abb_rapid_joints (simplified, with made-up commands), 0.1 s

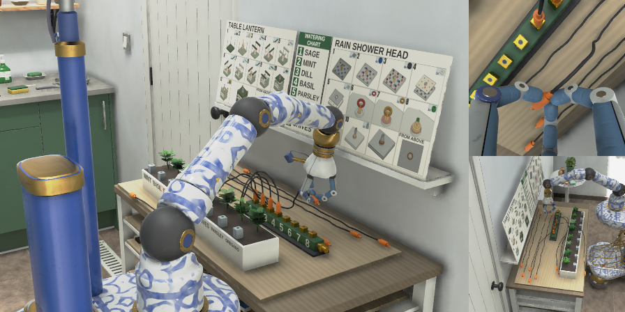R joints -22 51 -10 57 19 72 -3, 627 227 958, -3 18 -98, 98 22 1, 8, tips 0 -14 132, 9 8 131, -4 9 130. Torso joints 527. Base. Camera -423 -1028 1623, 50 81 -31, 85 -53 0
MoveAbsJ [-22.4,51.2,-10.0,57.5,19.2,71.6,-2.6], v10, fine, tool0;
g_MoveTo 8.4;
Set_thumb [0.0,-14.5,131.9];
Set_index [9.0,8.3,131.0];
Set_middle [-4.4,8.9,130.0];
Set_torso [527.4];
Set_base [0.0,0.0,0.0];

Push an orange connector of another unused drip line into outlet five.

MoveAbsJ [-19.0,48.2,-6.9,61.2,25.9,72.3,-9.0], v150, fine, tool0;
g_MoveTo 0.0;
Set_thumb [0.0,1.8,120.8];
Set_index [-7.4,-4.3,115.4];
Set_middle [8.1,-4.7,115.4];
